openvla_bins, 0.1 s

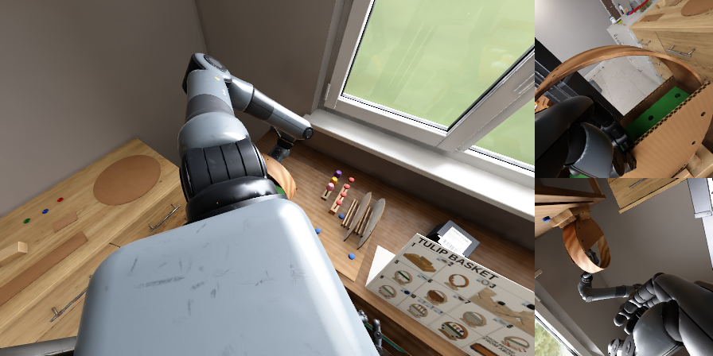R 260 372 459, 38 -92 8, -91 -36 20, 17, tips 17 30 123, 25 64 125, 6 64 124, -13 40 66. L 10 -23 776, -6 62 78, 61 -59 52, 1, tips 17 -39 124, 24 -57 124, 6 -56 124, -14 -43 57. Base. Head 70 55. Camera 814, 0 -58 -81

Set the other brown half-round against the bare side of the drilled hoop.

128 128 128 128 128 128 47 128 128 128 128 128 128 128 128 128 128 128 128 127 131 130 130 129 127 0 128 128 128 128 128 128 128 128 128 128 128 128 128 128 128 128 128
